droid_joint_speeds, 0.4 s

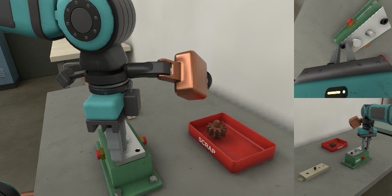R joints 48 -11 112 0 79 -8, 381 -353 90, 0 0 -100, 64 77 0, 19. Camera 279 -635 323, 47 78 -42, 84 -54 -7

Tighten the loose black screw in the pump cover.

[0.00, 0.00, 0.00, -0.01, 0.00, -2.08, 0.83]
